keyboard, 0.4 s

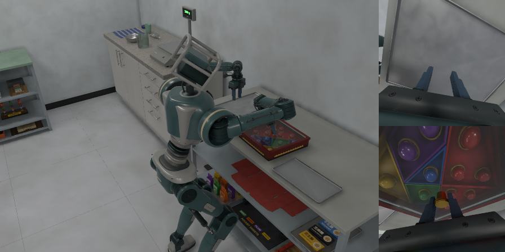R 433 1041 1631, 42 91 -1, -2 2 100, 29. L 260 986 1961, 1 100 0, 75 -1 66, 43. Base. Camera 1118, -2 52 85, 100 5 0

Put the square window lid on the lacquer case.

R> f9 x11
